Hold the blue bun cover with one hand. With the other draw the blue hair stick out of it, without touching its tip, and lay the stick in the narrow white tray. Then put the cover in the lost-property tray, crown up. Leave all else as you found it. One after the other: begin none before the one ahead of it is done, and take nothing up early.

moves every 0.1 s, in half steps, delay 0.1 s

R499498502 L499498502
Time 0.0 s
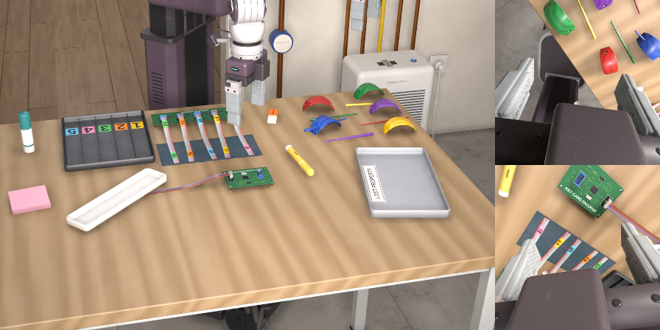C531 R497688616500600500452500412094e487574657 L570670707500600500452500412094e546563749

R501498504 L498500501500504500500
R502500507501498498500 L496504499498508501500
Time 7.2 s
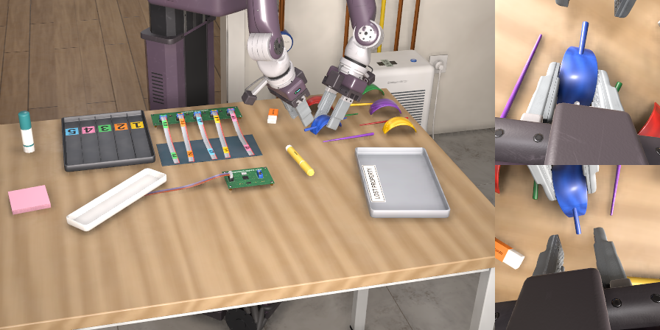C531 R531712657539588526556500417035e497596664 L544720666458586472446500584039e550618725

R515530513
R511524512500500500493
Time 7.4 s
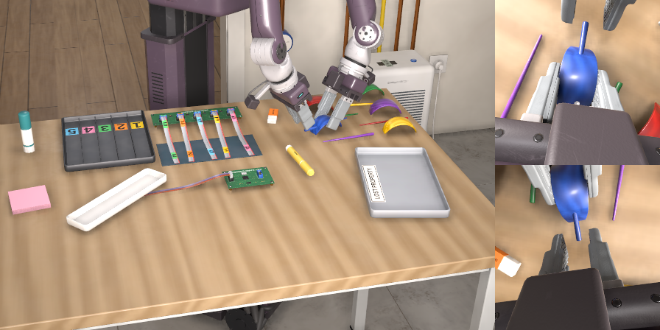C531 R533716658539588526556500417027e499599664 L544720666458586472446500584039e550618725

R510518509
R509514507
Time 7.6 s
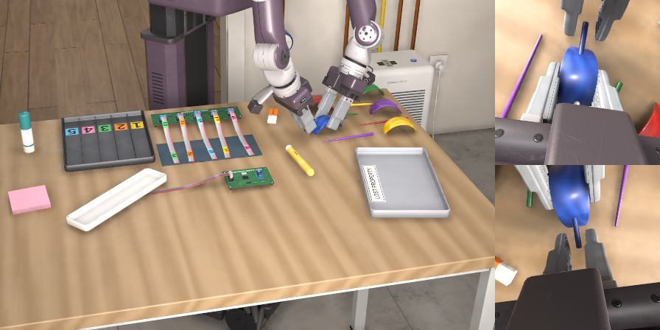C531 R534719660539588527556500417020e500602664 L544720666458586472446500584039e550618725

R503508505
hold
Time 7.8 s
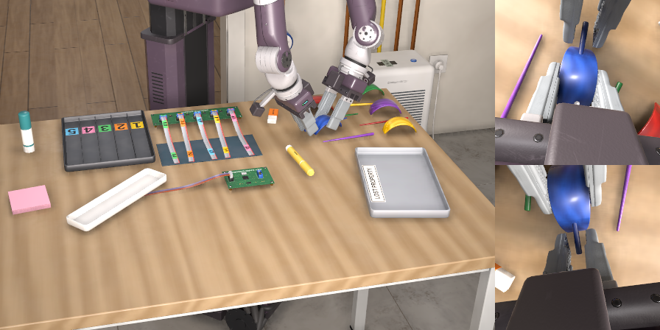C531 R535721660539588527556500417020e501604664 L544720666458586472446500584039e550618725

hold
R499498502500500500486
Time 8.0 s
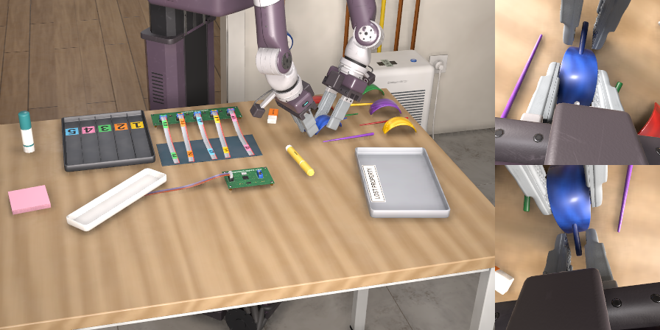C531 R535721660539588526556500417020e501604665 L544720666458586472446500584039e550618725

hold
hold
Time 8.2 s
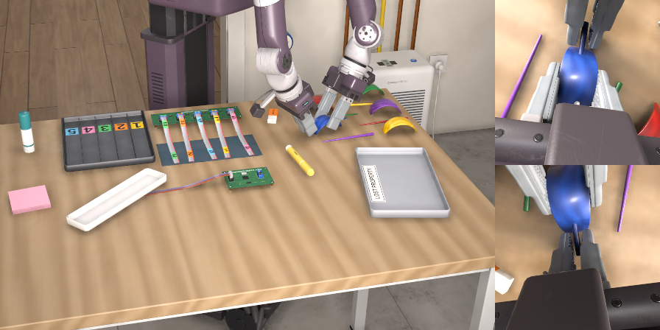C531 R535721660539588527556500417006e501604664 L544719666458586472446500584039e550618725

hold
hold
R499498504498500499497
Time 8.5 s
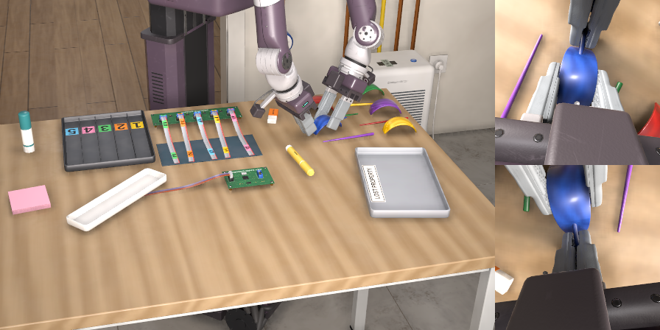C531 R535721660539588527556500417006e501604664 L544720666458586472446500584039e550618725

hold
hold
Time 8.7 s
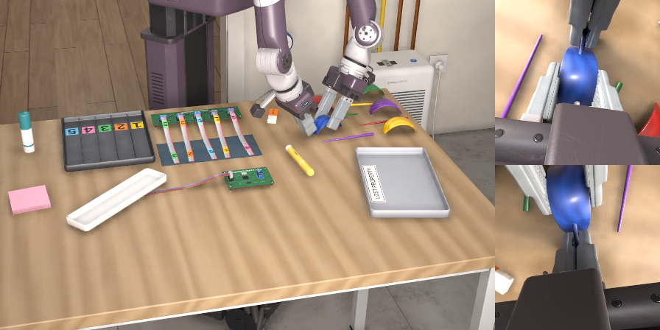C531 R535721660539588526556500417006e501604665 L544720666458586472446500584039e550618725

R499498502500500500506
hold
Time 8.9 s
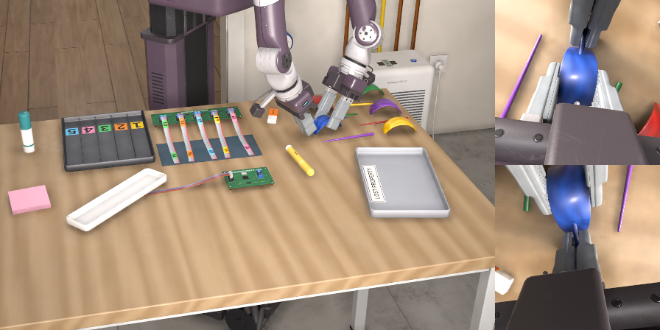C531 R535721660539588526556499417006e501604665 L544720666458586472446500584039e550618725

R494498498
R487496494
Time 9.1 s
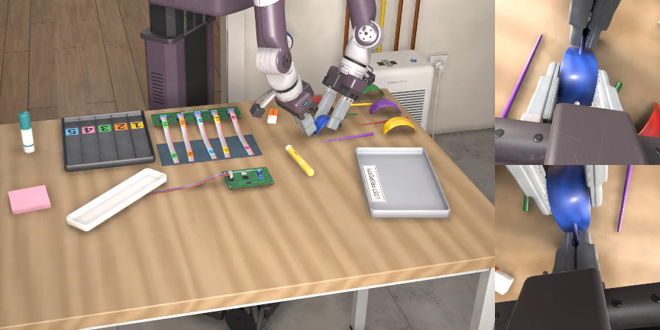C531 R535721660539588526556499417006e501604665 L544720666458586472446500584039e550618725

R477498487
R464498479
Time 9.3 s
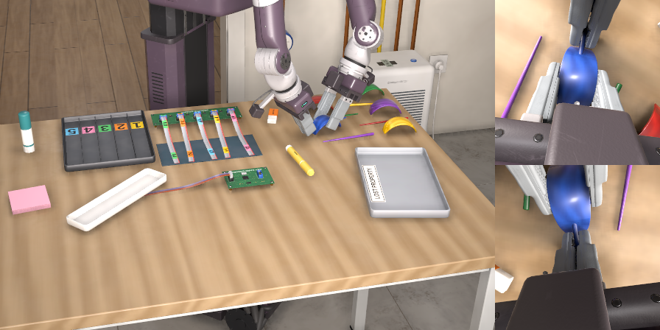C531 R534721660540588526556500417006e500604664 L543719666457586472446500584039e550618725

R459498476
R458498473
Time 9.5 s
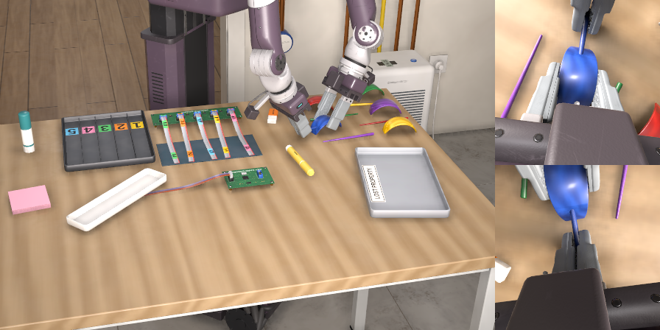C531 R531721657540588526556499417006e498604663 L544720666458586472446501584039e550618725

R454498472
R454498472
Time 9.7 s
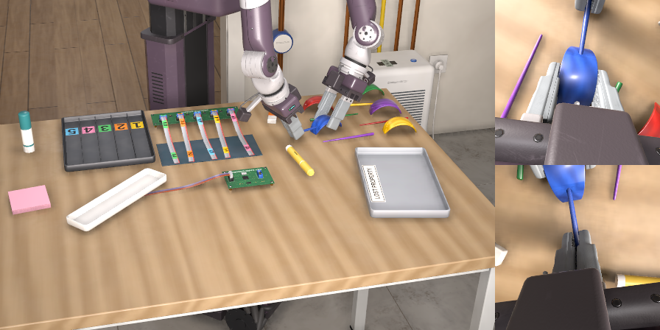C531 R526721654540588526556499417006e494605661 L544719666458586472446500584039e550618725

R454498472
R456498473
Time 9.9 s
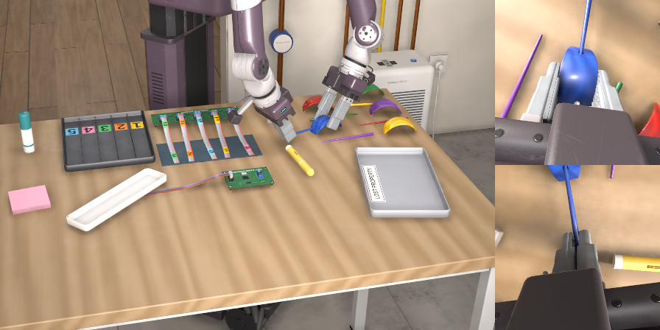C531 R521721651540588526556499417006e491605658 L544720666458586472446500584039e550618725

R462498479
R471498484
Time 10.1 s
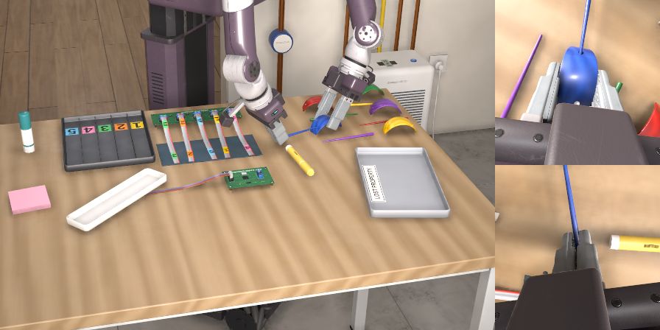C531 R517721648540588526556499417006e487605656 L544720666458586472446500584039e550618725

R483498493
hold
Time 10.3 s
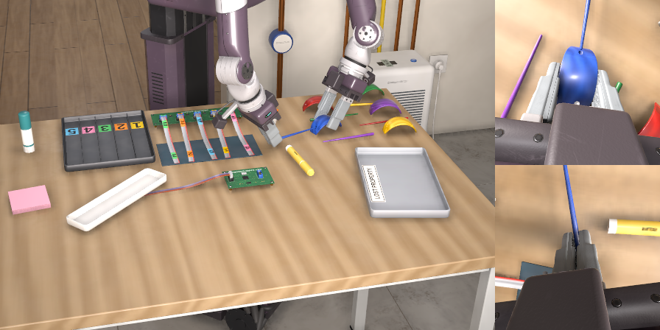C531 R514721646540588526556499417006e485605655 L544720666458586472446500584039e550618725

hold
hold
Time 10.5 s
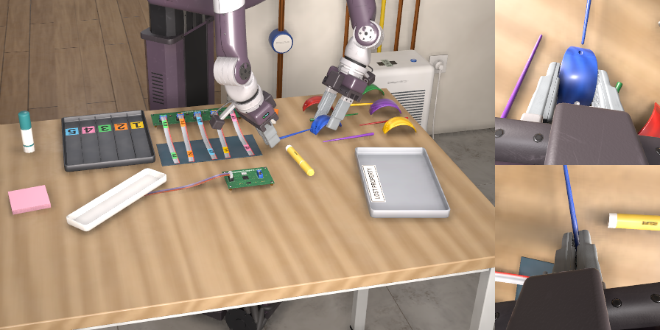C531 R513721645539588526556499417006e485605655 L544720666458586472446500584039e550618725

R500484500
R496464499
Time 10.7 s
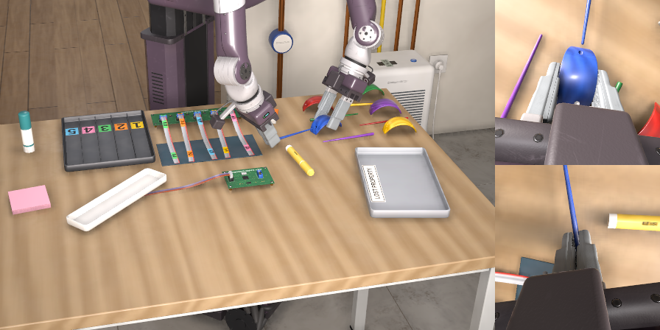C531 R513721645539588526556499417006e485605655 L544720666458586472446500584039e550618725

R492440498
R487426496502502501500
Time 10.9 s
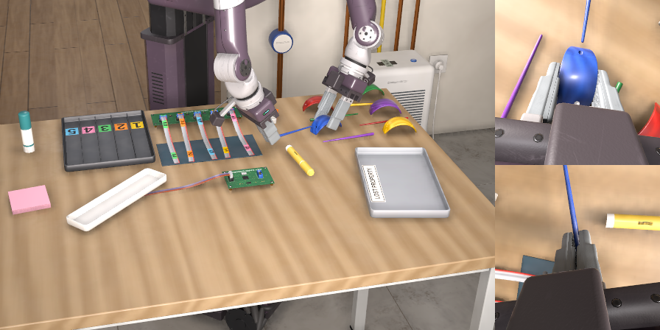C531 R513718645539588526556499417006e484602656 L544720666458586472446500584039e550618725

R478438490503510505500
R471460484504522509500
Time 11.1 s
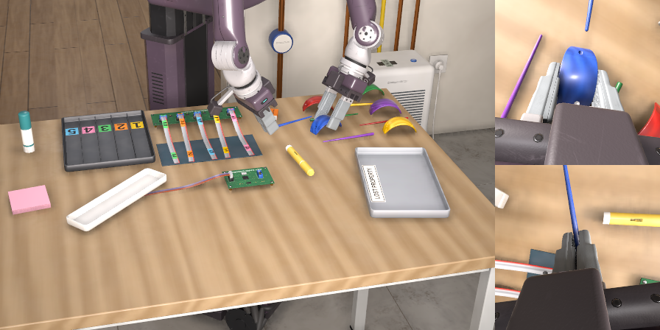C531 R511710644539588525555499417006e483596658 L544720666458586472446500584039e550618725

R468478481503530513500
R468488481502534515500
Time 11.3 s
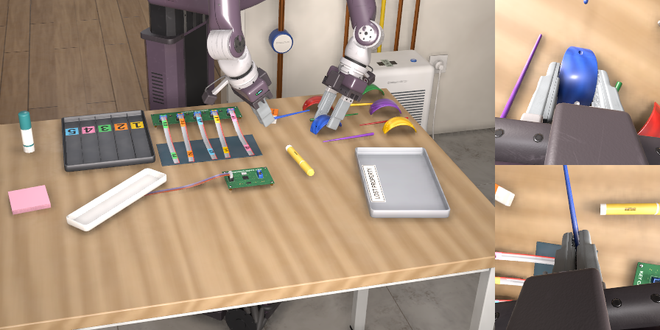C531 R508706642538589523549502413006e481591659 L544719666458586472446500584039e550618725

R466496480502534515500
R466496480503536513500
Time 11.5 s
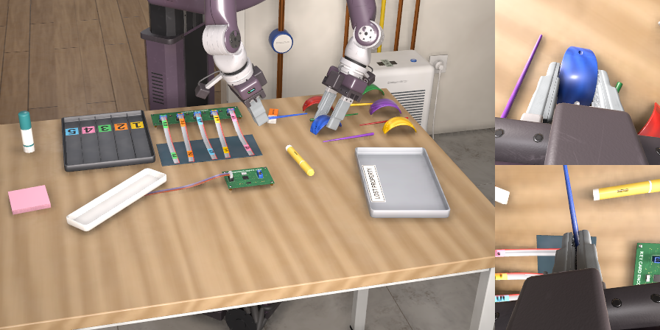C531 R505704640536591519537505407006e480589659 L544720666458586472446500584039e550618725

R466496480503536513500
R466498480501536513500
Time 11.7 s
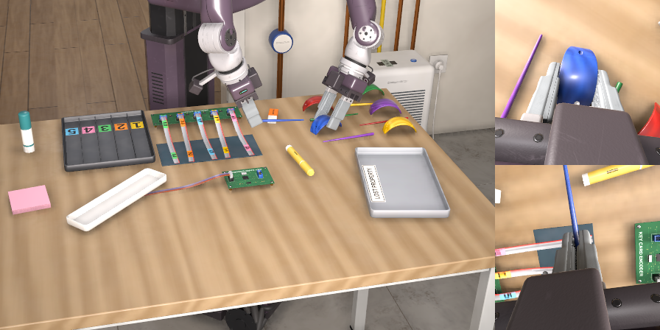C531 R502704637534593516525507403006e478588659 L544720666458586472446500584039e550618725

R466498480501536513500
R466496482501536513500
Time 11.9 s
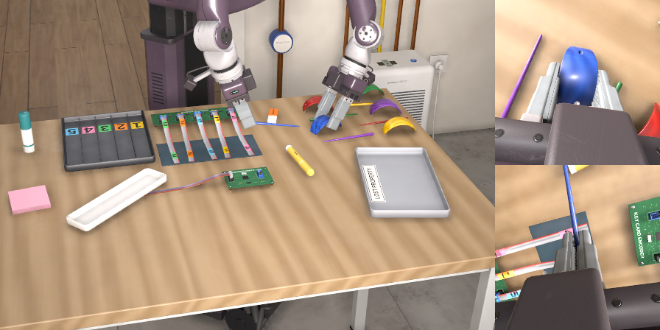C531 R498704635532594512511508401006e477587659 L544720666458586472446500584039e550618725

R466496480499536510500
R468496481499538510500
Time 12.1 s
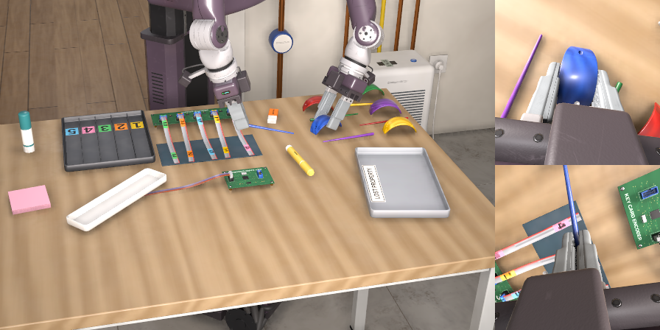C531 R494704633529595508497509400006e476586658 L544720666458586472446500584039e550618725

R466498480499538510500
R466498480499538510500
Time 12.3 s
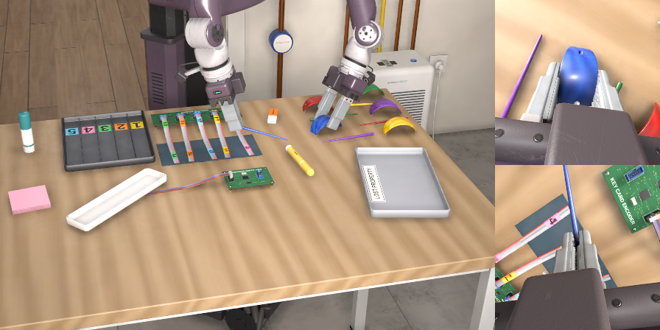C531 R491704630527596504483508402006e475585658 L544720666458586472446500584039e550618725

R466496482497536510500
R466496482498536508500
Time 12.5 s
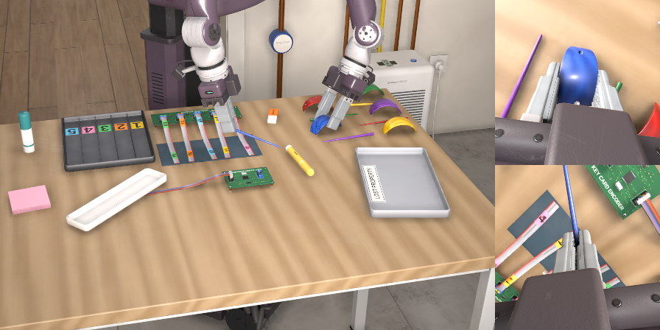C531 R488704628524597500469507405006e473585658 L544720666458586472446500584039e550618725

R468496481498538508500
R468498481498538508500
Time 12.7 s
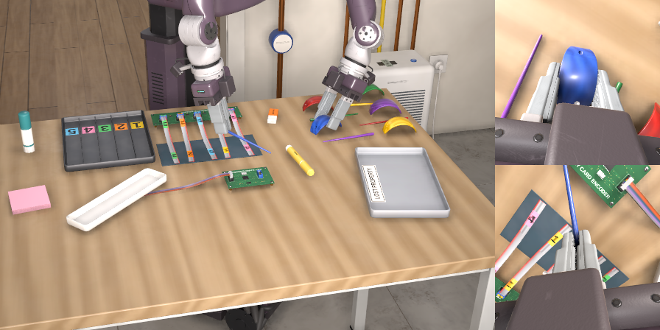C531 R484703625521598496457506410006e472584657 L544720666458586472446500584039e550618725

R466498480496538507500
R466498482496538507500
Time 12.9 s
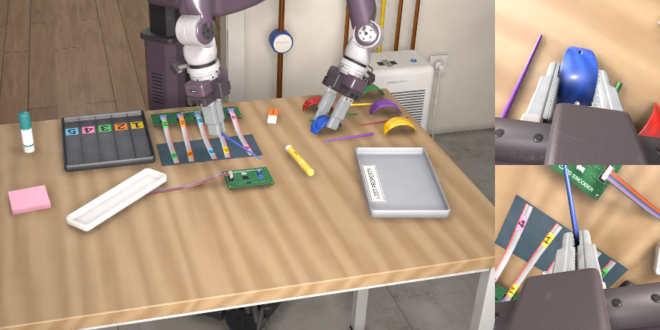C531 R481703623517598493444504417006e471584657 L544719666458586472446500584039e550618725

R466498482496538505500
R466498480495538505500
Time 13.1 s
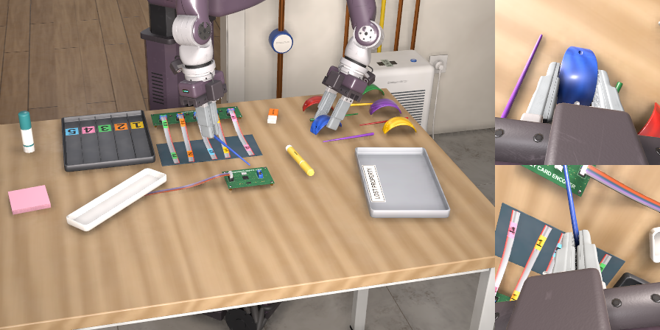C531 R477704621514598489433501426006e470583656 L544720666458586472446500584039e550618725

R466500480495538505500
R466500480494536507500
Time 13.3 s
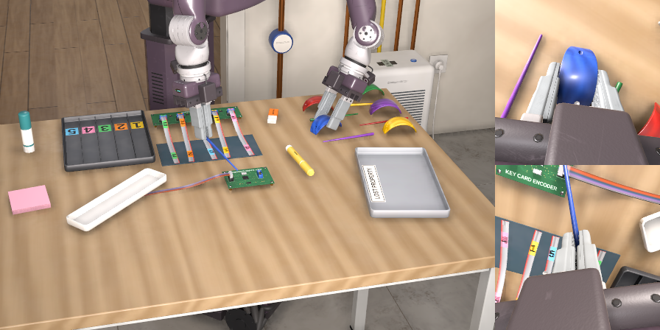C531 R473704618511598486423499436006e469583655 L544720666458586472446500584039e550618725

R466500480493536504500
R466498480491538504500
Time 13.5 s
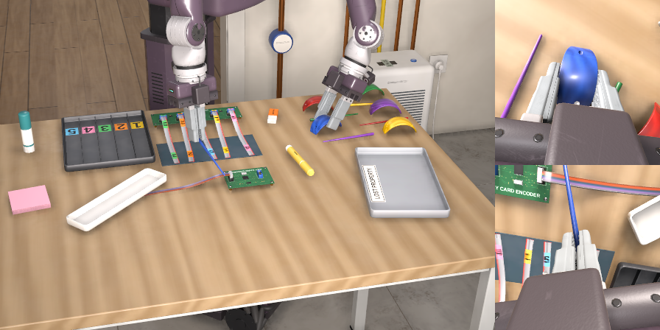C531 R470704616507598483415497447006e468583653 L544719666458586472446500584039e550618725

R466498482491538504500
R468500483493538502500
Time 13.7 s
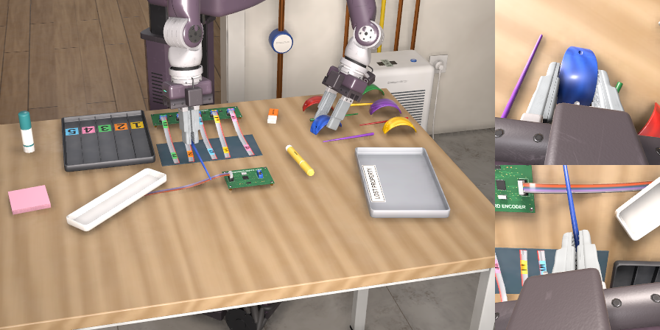C531 R466704613503598479409494460006e467583653 L544720666458586472446500584039e550618725

R468502483491538502500
R466502480491536502500
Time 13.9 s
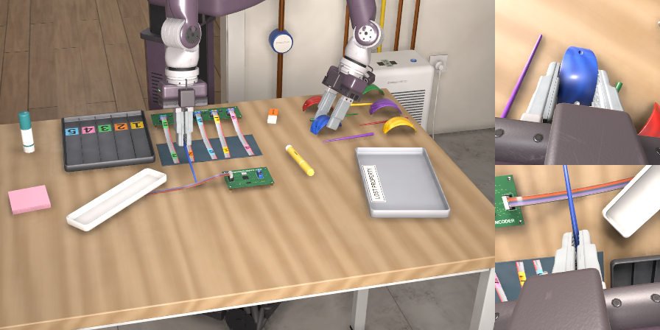C531 R463704611499597477404493473006e466583651 L544719666458586472446500584039e550618725

R466500480489536501500
R466502482489538501500
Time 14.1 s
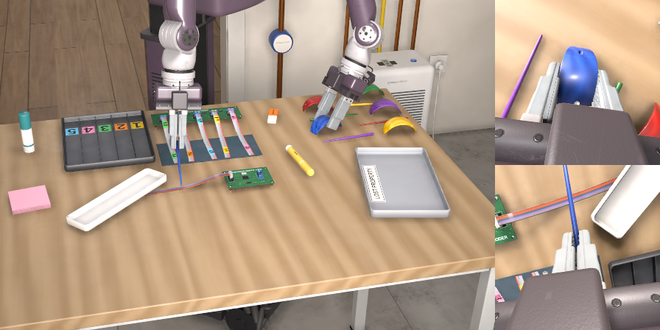C531 R460705608496596474401492486006e465584650 L544720666458586472446500584039e550618725

R466502482489538501500
R468502483489536501500
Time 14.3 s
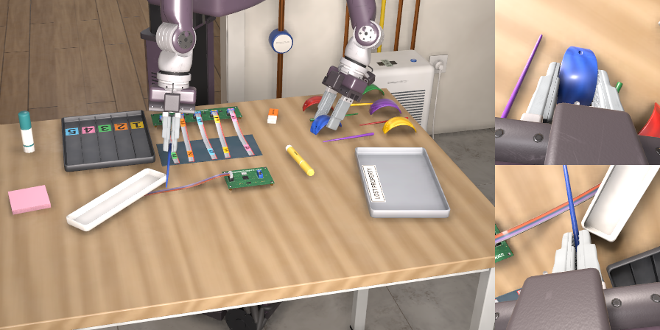C531 R456705606492595471400491501006e464585649 L544720666458586472446500584039e550618725

R466502480487536501500
R466502480485536500500
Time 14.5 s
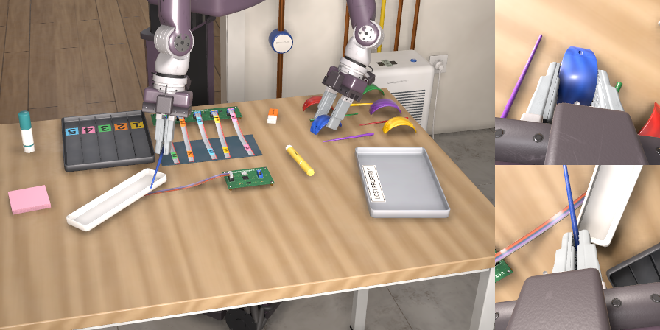C531 R453705604487594469401492514006e464586648 L544719666458586472446500584039e550618725

R466504480485536500500
R468504481485536500500
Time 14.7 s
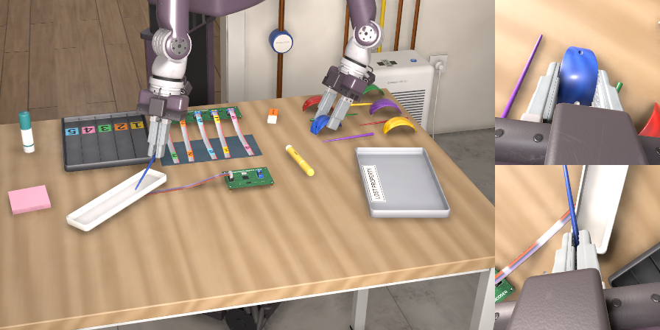C531 R449706601483593467404493528006e463588648 L544720666458586472446500584039e550618725

R470504481486534498500
R471502484486530498500
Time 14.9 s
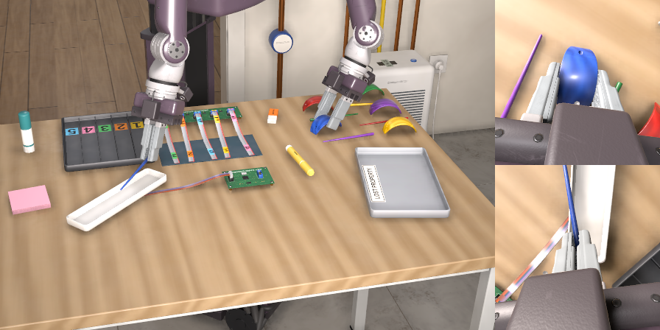C531 R446707599479591464409495541006e462590648 L544719666458586472446500584039e550618725

R476502489490524499500
R483500493492516500500
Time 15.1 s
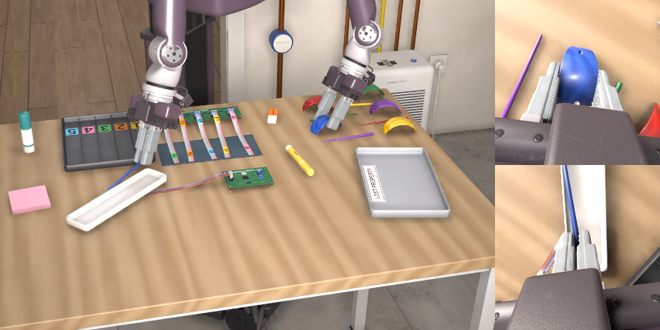C531 R443707597476590463414498551006e462592647 L544720666458586472446500584039e550618725

R492498498496508501500
hold
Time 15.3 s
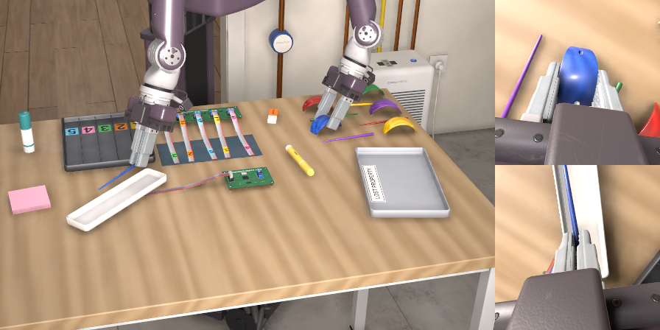C531 R441708596473589462418500557006e461593647 L544720666458586472446500584039e550618725

hold
R498510501502500499500
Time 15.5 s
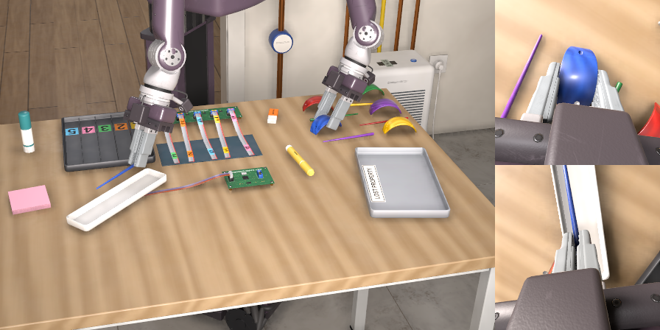C531 R440708596472588462418500558006e462594647 L544720666458586472446500584039e550618725

R496522501505500495500
R494532500506500493500
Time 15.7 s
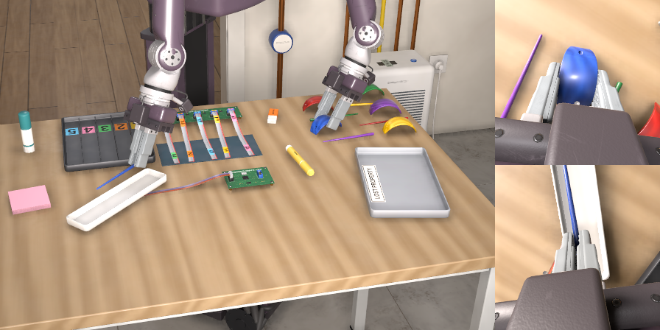C531 R440709596473589462418499558006e461594646 L544719666458586472446500584039e550618725

R493536502506500493500
R493532502505500495500
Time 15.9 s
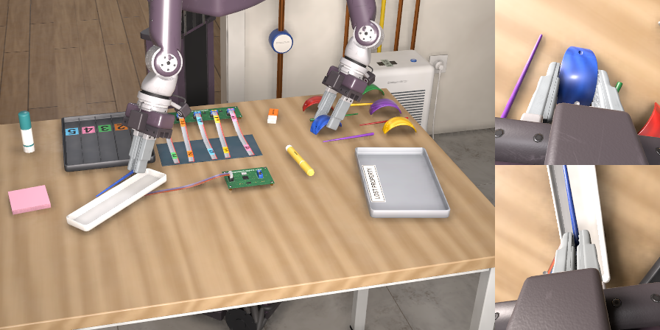C531 R440712595475590465419500558006e460597645 L544720666458586472446500584039e550618725

R496526501503498497500
R499520502
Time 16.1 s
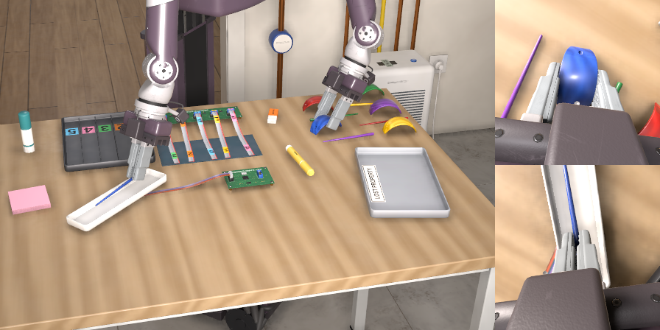C531 R439716595476591467419500558006e459600643 L544720666458586472446500584039e550618725

R499516504500500500500
R499508504
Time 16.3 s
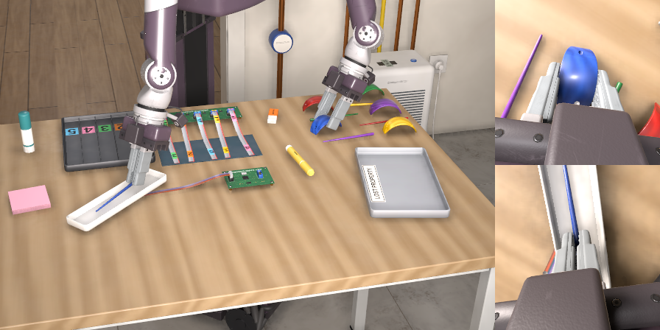C531 R439719595477592468418500557006e458602642 L544720666458586472446500584039e550618725

hold
hold
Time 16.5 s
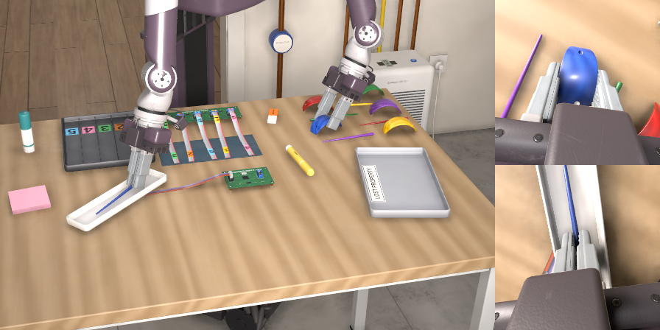C531 R439720595477592468418500558006e458603642 L544720666458586472446500584039e550618725

hold
R499498502500500500510
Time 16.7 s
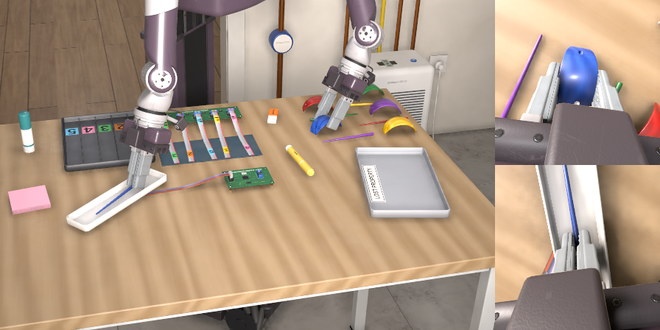C531 R439720595477592468418500558006e458603642 L544720666458586472446500584039e550618725

hold
hold
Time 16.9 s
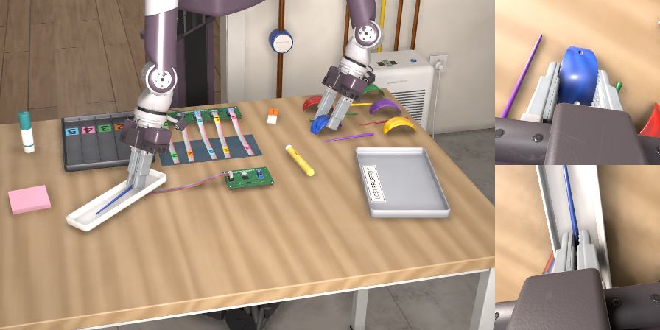C531 R439720595477592468418500558011e458603642 L544720666458586472446500584039e550618725

hold
hold
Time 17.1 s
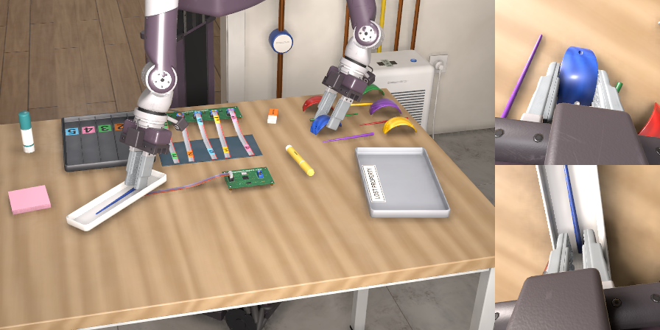C531 R439720595477592468418500558016e458604642 L544720666458586472446500584039e550618725

hold
R499482504 L499498502500500500517
R501466504
